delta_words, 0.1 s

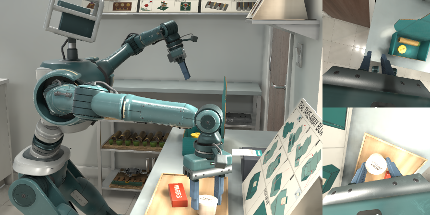R 112 439 951, -1 100 0, -90 0 -44, 54. L 109 238 1742, 37 93 -5, -13 -1 -99, 28. Base. Camera 476, 0 21 98, 100 0 0

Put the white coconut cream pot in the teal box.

R up 30 away 2 tipaway 0 close 3 L right 0
